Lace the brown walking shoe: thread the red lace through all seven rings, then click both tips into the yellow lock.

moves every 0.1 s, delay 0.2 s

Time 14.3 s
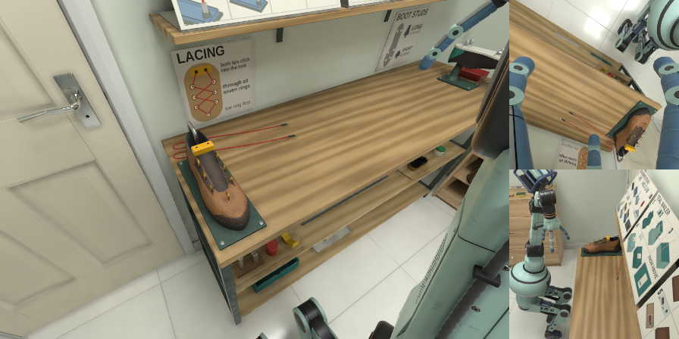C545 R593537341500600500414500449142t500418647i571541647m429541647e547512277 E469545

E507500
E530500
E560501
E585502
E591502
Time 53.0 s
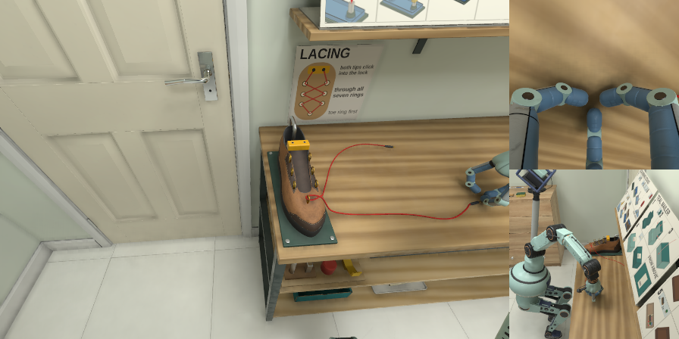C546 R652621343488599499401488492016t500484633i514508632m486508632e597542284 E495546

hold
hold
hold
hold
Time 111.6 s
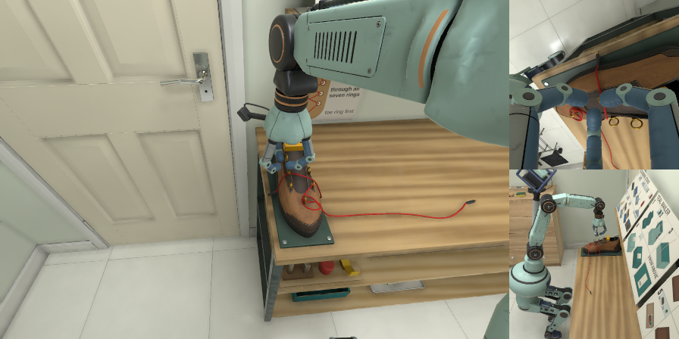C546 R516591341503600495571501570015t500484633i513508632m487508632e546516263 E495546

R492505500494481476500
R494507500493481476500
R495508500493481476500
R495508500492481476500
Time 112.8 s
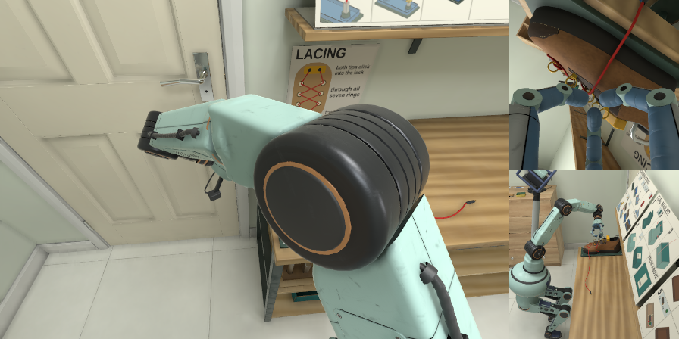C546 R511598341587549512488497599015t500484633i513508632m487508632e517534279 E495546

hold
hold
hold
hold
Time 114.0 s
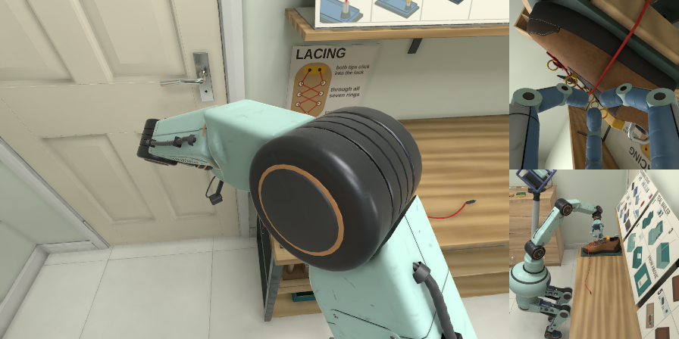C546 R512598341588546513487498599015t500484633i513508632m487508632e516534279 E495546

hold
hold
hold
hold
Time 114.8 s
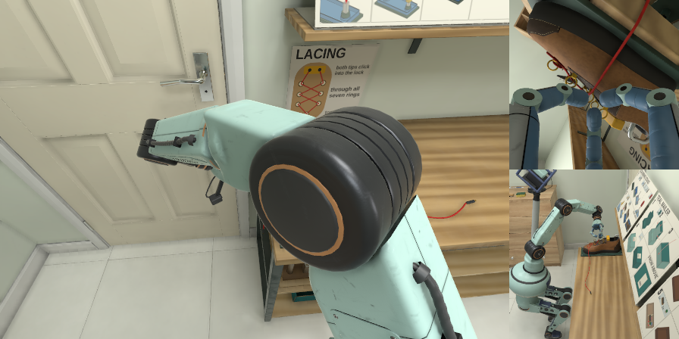C546 R512598341588546513487498599015t500484633i513508632m487508632e516534279 E495546

hold
hold
hold
hold
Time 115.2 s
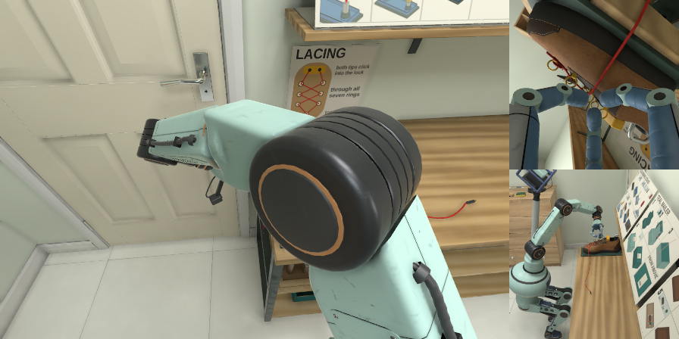C546 R512598341588546513487498599015t500484633i513508632m487508632e516534279 E495546

R506505502503501501500
R513510503505502501500
R514509503504501500500
R510506501
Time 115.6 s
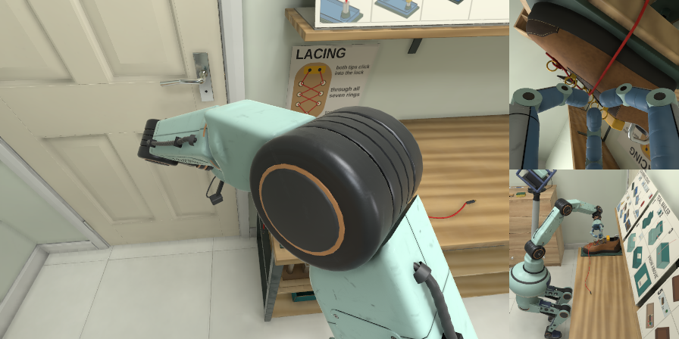C546 R512599341587547513487496599015t500484633i513508632m487508632e517534279 E495546

R505503500
hold
hold
R500500500
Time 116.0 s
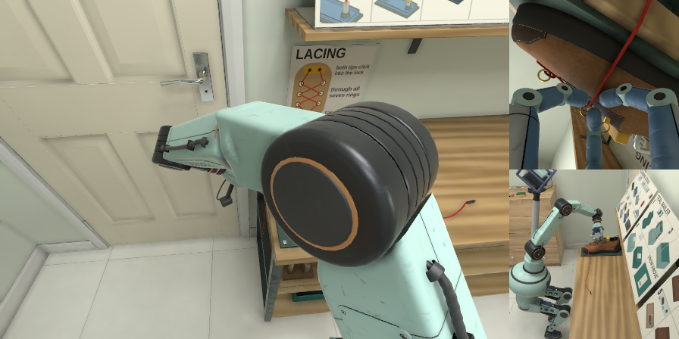C546 R517602342588546514488493599015t500484633i513508632m487508632e519533279 E495546

R502501501
R503502501
R504502501
R504501500
R503502500
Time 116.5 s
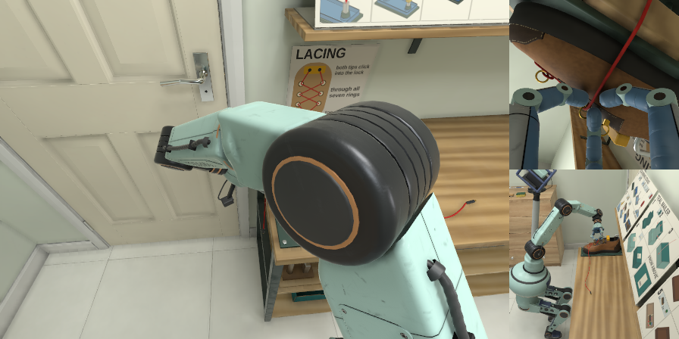C546 R518602342588546514488493599015t500484633i513508632m487508632e519533280 E495546

R503502500
R500500500i501500501m499500501
hold
Rm498501501
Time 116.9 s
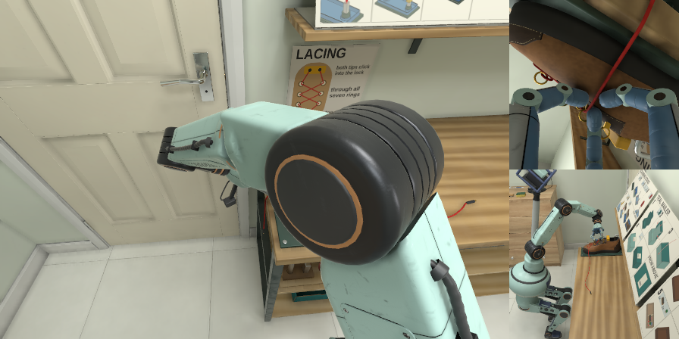C546 R519603342588546514488493599014t500484632i513508632m487508632e520533280 E495546

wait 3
Rt500505500i496497500m503498501
hold
Rt500505500i496497500m504498500
Rt500505500i496498500m505497500
Rt500504500i496498500m505497500
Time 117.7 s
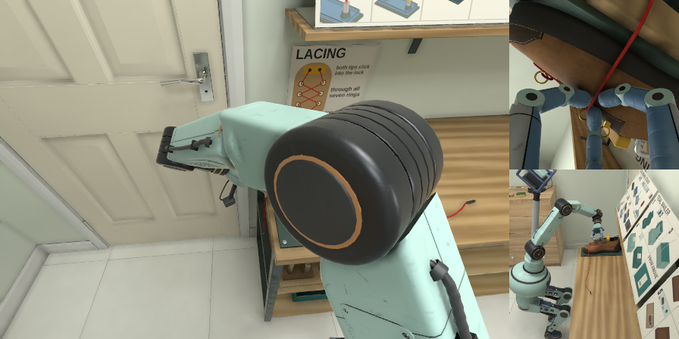C546 R518603342588546514488493599010t500488633i512507633m488507633e519533280 E495546

Rt500505500i496498500
Rt500505500i496498500m505498500
R501501500t500506499i496498500m505497499
Rt500501499i495497500m506497499
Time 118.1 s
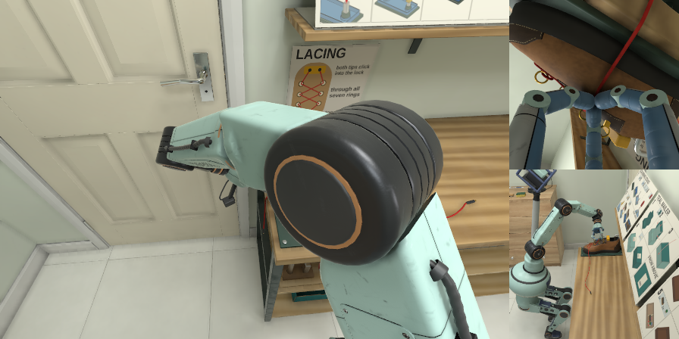C546 R518602342588546514488493599002t500492633i508505632m492504633e519533280 E495546

R501501501m502499498
Ri494496499
Rt500504498i497499498m504498497
Rt500506496i495498496m507497496
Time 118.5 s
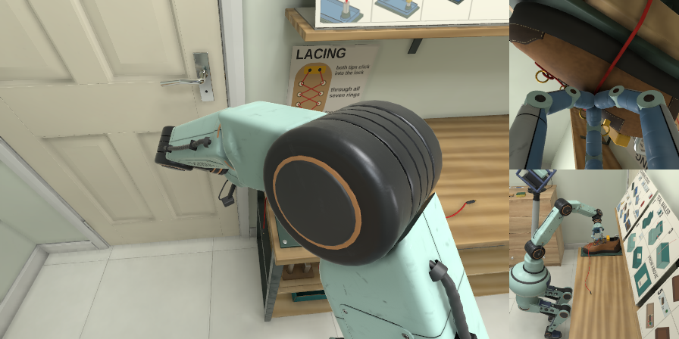C546 R518602342587546514488493599000t500492635i507504634m492504635e519533280 E495546

R501500500t500508495i493497494m508495494
R501500500
hold
Rt500506496m507496495
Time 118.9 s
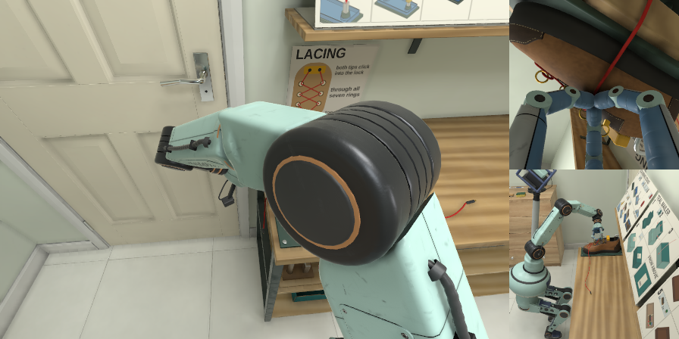C546 R518602342588546514488493599000t500493634i507504634m493504634e519533280 E495546

Ri494496496
Ri494496495
Rt500507495i493496494m508495494
hold
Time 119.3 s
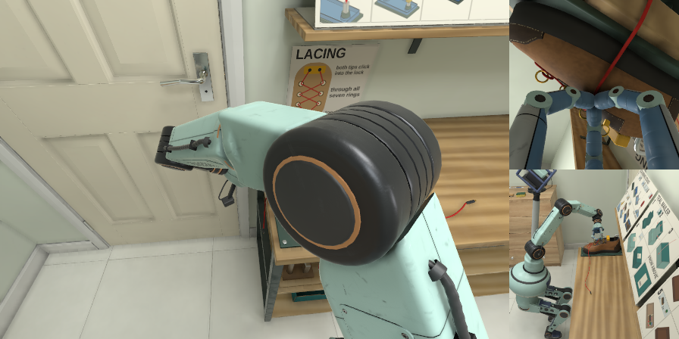C546 R518602342588546514488493599000t500493634i507504634m493504634e519533279 E495546

hold
Rm508495495
hold
R499499500
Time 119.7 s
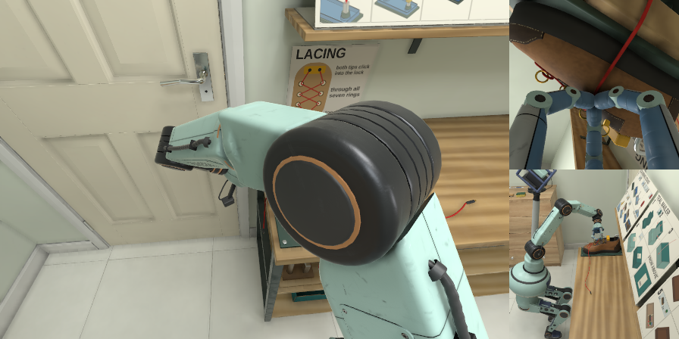C546 R518602342588546514488493599000t500493634i507504634m493504634e519533280 E495546

R497496499
R494493499t500506496i494497496m506496496
R490490499t500504497i496497497m505497497
R488487499
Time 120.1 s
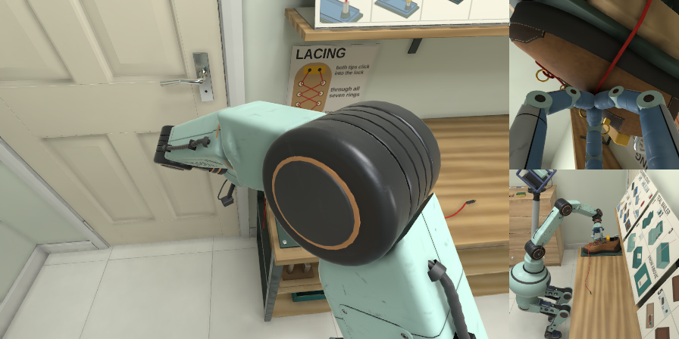C546 R517602342588546514488493599000t500493634i507504634m493504634e519533279 E495546

R487482498
R487480498
R489482498
R492487499
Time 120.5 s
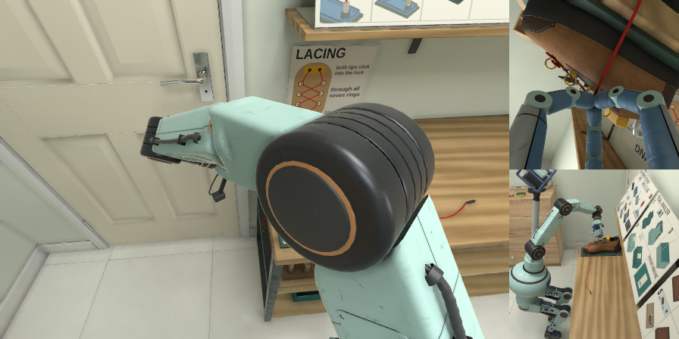C546 R512596341587546514488493599000t500493634i507504634m493504634e518533278 E495546

R496494499
hold
R500500500
hold
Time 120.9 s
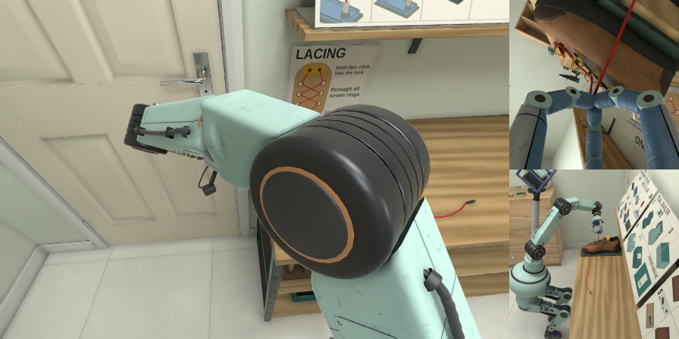C546 R509590341587547514488493599000t500493634i507504634m493504634e517533277 E495546

hold
hold
hold
hold
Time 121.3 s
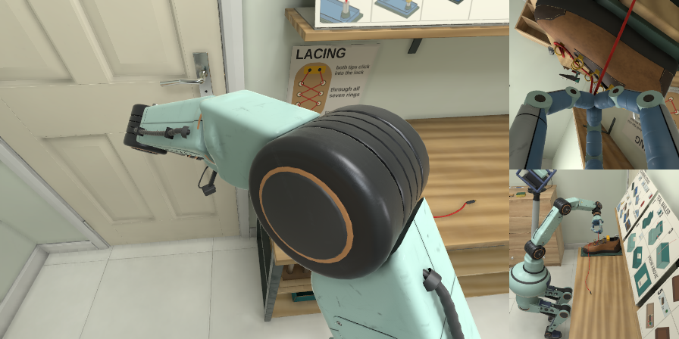C546 R509590341588546514488493599000t500493634i507504634m493504634e516533277 E495546

R500499500500500501500
R500495501500498507500
R500491503499496514500
R500487503498494521500
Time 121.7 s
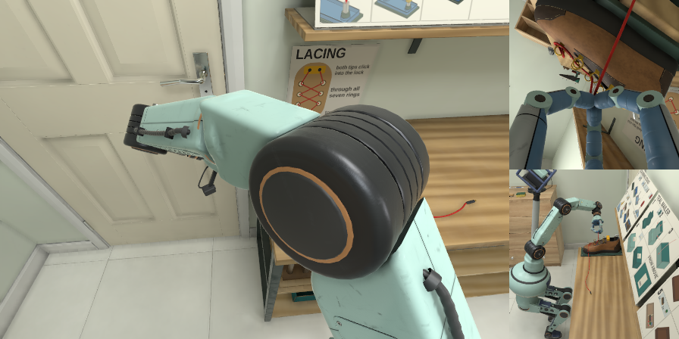C546 R509590341587547514488493599000t500493634i507504634m493504634e517533277 E495546

R500484504498492525500
R501483504498492527500
R501483505498492527500t500505496i495497496m506497496
R500483506498491528500m506496496
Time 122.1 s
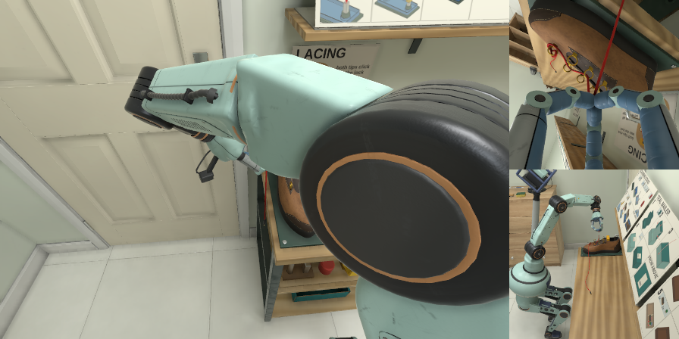C546 R508585342570569519482491598000t500493634i507504634m493504634e526524271 E495546

R501483505498490528500t500506496i494496495m507496495
R504482505497490526500i493496495
R508481505497488525500t500507495i493496494m508495494
R515479506496483520500
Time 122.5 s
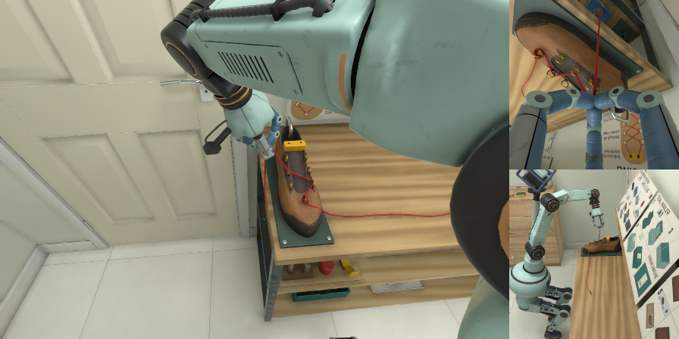C546 R507579345534591523474486596000t500493634i507504634m493504634e540516262 E495546

R524475505497478513500
R532478505498475504500
R540484505499473498500
R547496507500473495500
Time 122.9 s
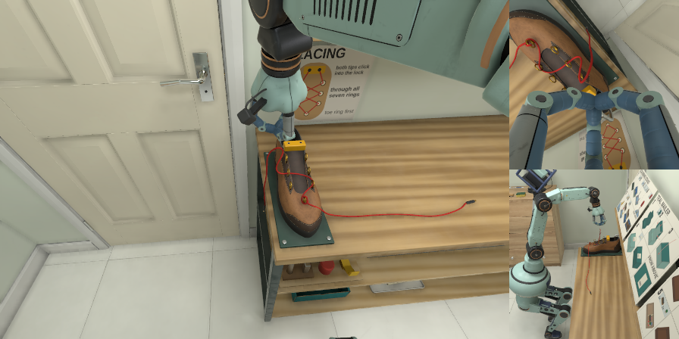C546 R513570347501598521456481588000t500494633i506504633m494503633e549512254 E495546

R552507508501474495500
R552516509501476495500
R551521510501478496500
R550525511501478496500t500504497i496497497m505497497
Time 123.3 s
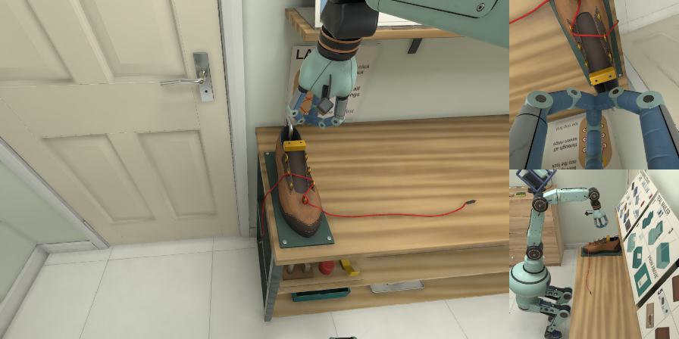C546 R533568350497598520425484564000t500494634i506504633m494503633e552511251 E495546

R548529511501478495500t500503498i497497498m504498498
R544535511500477494500i497497497
R539540511499476494500t500503497m503499497
R534545512498475493500t500503497
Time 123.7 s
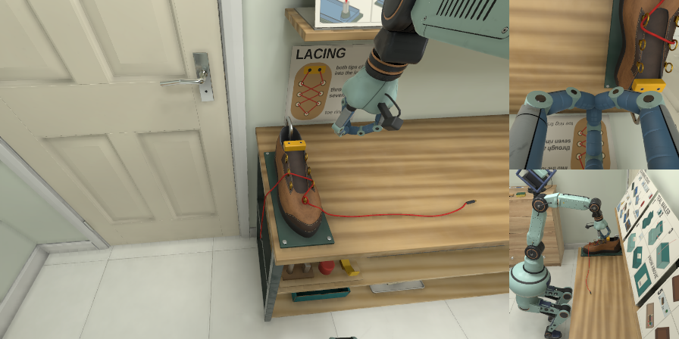C546 R555578355495598520407488536000t500493634i506504633m494503633e553512255 E495546

R529547511498476492500
R516543507498483494500
R503536503499490496500
R492530501500495498500t500502498m504499498
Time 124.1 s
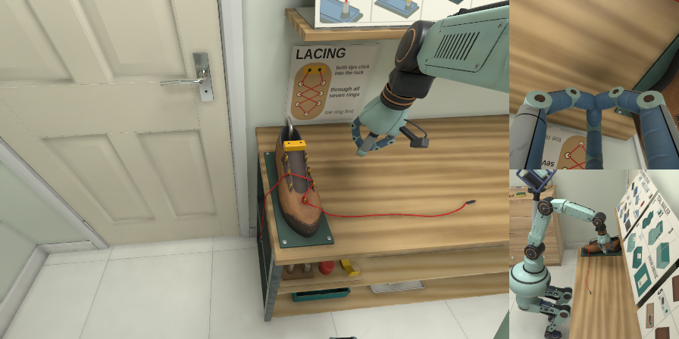C546 R570596359497599516400497501000t500493633i506504633m493504633e556516265 E495546

R485525500
R481522498
R479519498
R478517498
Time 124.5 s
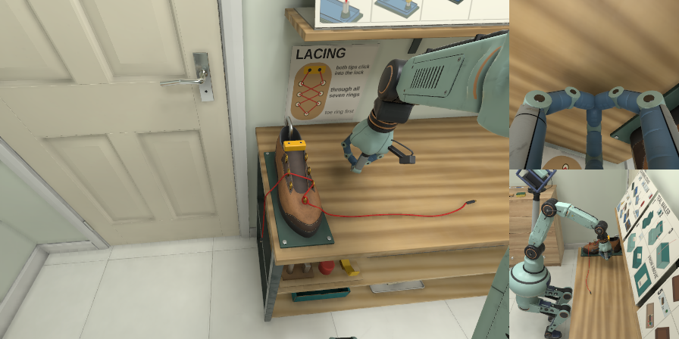C546 R568610360499599515400500491000t500493633i506504633m494504632e556518270 E495546

R478515498
R482510498
R488505499
R494502499
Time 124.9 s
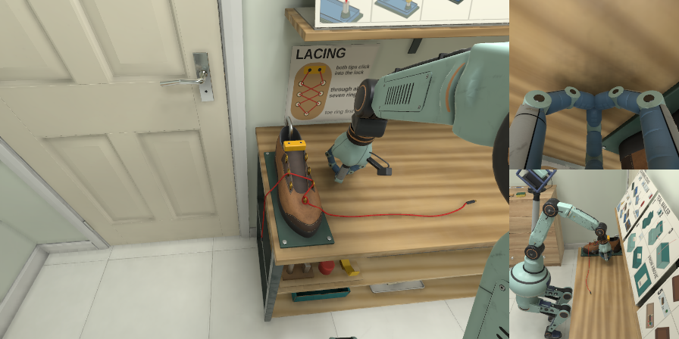C546 R559618359499599515400500491000t500493633i506504633m494504632e554519271 E495546

R498501500
hold
hold
Rm503500498
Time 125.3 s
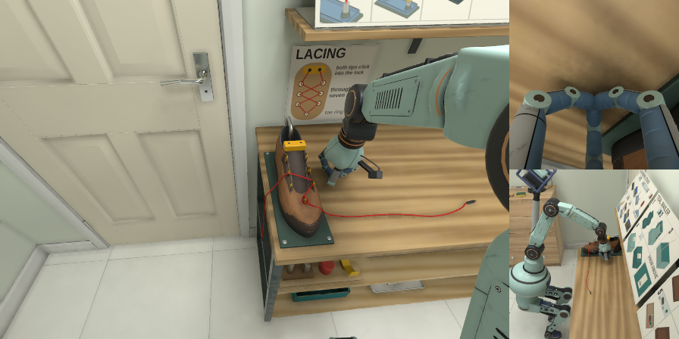C546 R556619359499599515400500491000t500493633i506504633m494504632e553519271 E495546

hold
Ri497497498
hold
hold
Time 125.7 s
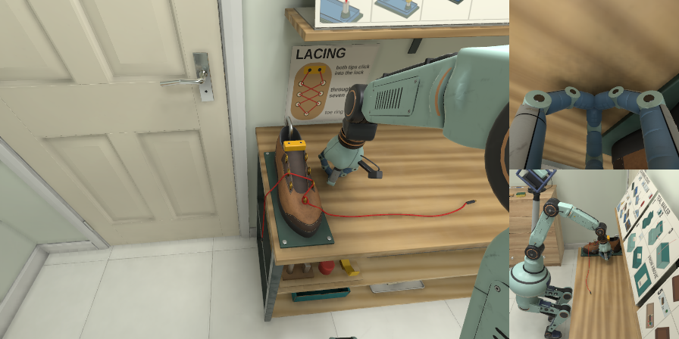C546 R556619359499599515400500491000t500493633i506504633m493504632e553519271 E495546

Rt500500498i499499498m501500499
Rt500494499i504502499m496503500
Rt500490500i508504500m492506500
Rt500490500i508504500
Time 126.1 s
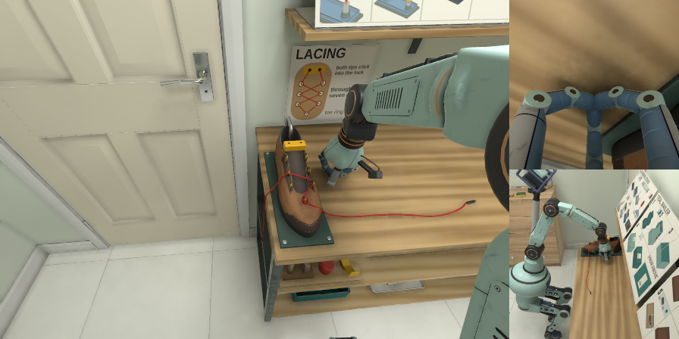C546 R556619359499599515400500491000t500492633i506504633m493504632e553519271 E495546

Rt500494501
Rt500498500
Rm499500500
Rt500501499
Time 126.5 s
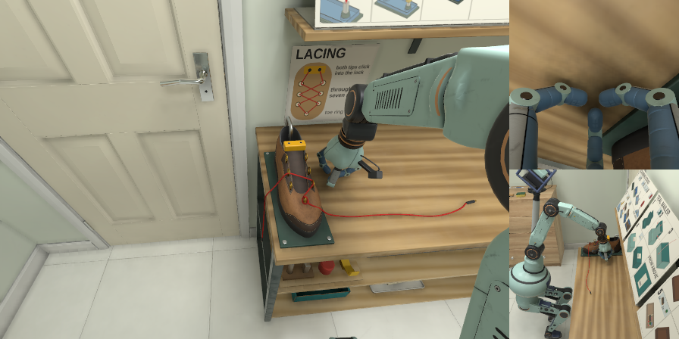C546 R556619359499599515400500491018t500482633i514508632m486510632e553519271 E495546

Rt500501500m500499500
hold
Rt500501500i499500500m500499500
R500494500
R500487499500501500500
R500483497500509502500
R500483495500519503500
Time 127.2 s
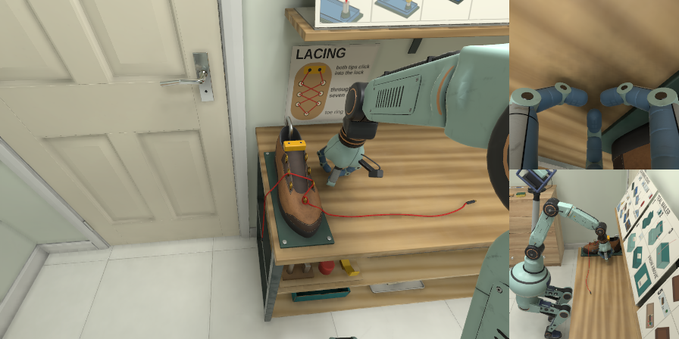C546 R556618359499599515400500491018t500483632i514508632m485509632e553519270 E495546

R501487494500525504500
R501491493500527505500
R501493493500527505500
R500493493500527505500
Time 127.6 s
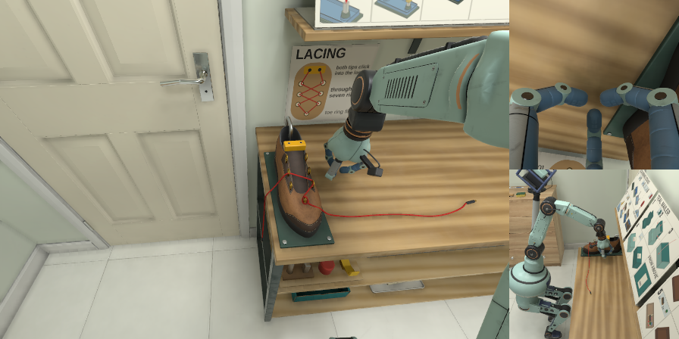C546 R556611357498599516402495520017t500483632i514508632m485509632e553517266 E495546

R500493493500527505500
R501493493500527505500
R501493493500527505500
R500494493500527505500
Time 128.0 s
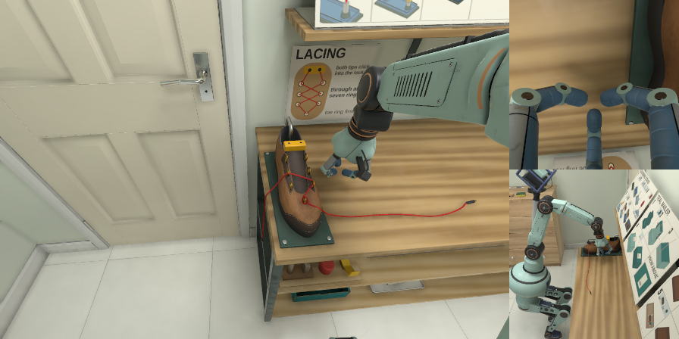C546 R556608354498598517419488557017t500483632i514508632m485509632e553515262 E495546

R500494493500527505500
R501493493500527505500
R501493493500527505500
R501493493500527505500
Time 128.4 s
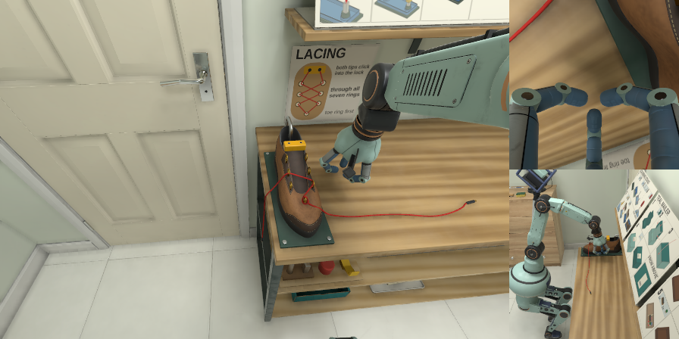C546 R556605351497598519450483585017t500483632i514508632m485509632e553513258 E495546

R500494494500523504500
R500496496500517503500
R500498498500510502500
hold
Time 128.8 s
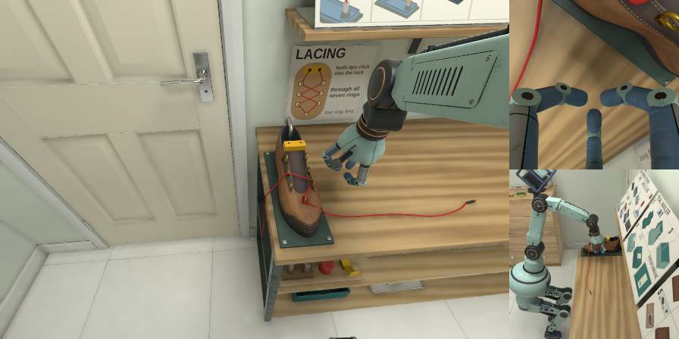C546 R557602348498598520485480597017t500483632i514508632m485509632e553512254 E495546

hold
R492487498500504501500
R484474496499508502500
R476462494499512502500
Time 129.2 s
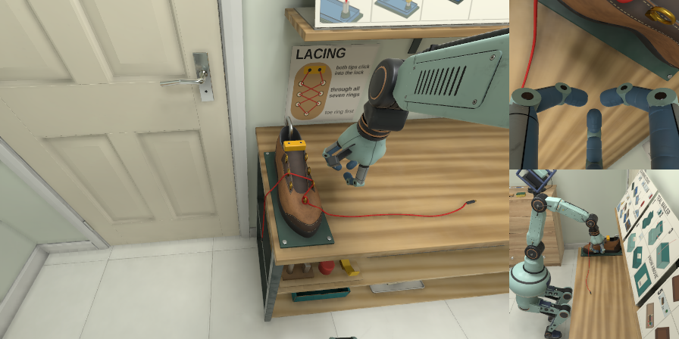C546 R556602348498598520492480598017t500483632i514508632m485509632e553511253 E495546

R471456494500514502500
R466455493501514503500
R462460492502512503500
R458474493504507501500
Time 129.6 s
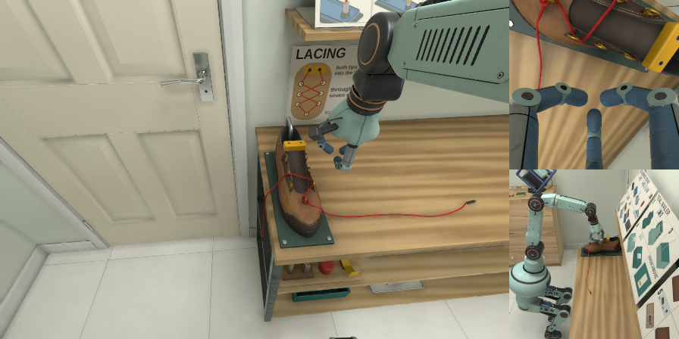C546 R545584345499598521511480597017t500483632i514508632m485509632e553510247 E495546

R453488494507502499500
R452500495510497497500
R454508495511494495500
R461515496507493488500t500502499i497498499m503498499
